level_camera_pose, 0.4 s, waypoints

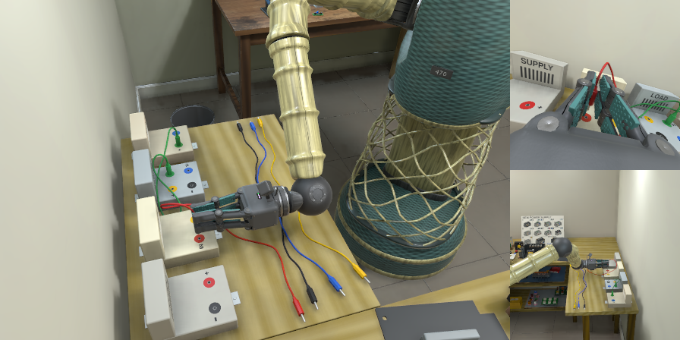R -106 590 501, -96 0 -27, -27 1 96, 11. Base. Camera 688, 0 68 73, 100 0 0
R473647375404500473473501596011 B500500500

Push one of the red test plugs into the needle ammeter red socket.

R473652376404500473473501596000
